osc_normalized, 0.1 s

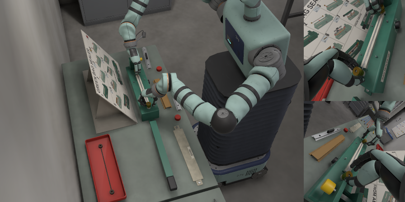R 526 -144 98, 1 0 -100, 2 100 0, 26, tips 13 20 105, 17 59 106, 3 59 106. L 526 75 87, -1 1 -100, -85 53 2, 26, tips 13 -20 104, 18 -59 105, 3 -59 106. Base. Camera 744 1012 1245, -16 -63 -76, -96 27 -3

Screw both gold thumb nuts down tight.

[0.004, -0.004, -0.003, 0.003, -0.002, 0.323, 0.35, 0.000, 0.000, 0.000, 0.000, 0.000, 0.000, 0.000, 0.000, 0.000, 0.002, -0.003, 0.001, -0.001, 0.004, 0.334, 0.34, 0.000, 0.000, 0.000, 0.000, 0.000, 0.000, 0.000, 0.000, 0.000, 0.000, 0.000, 0.000]
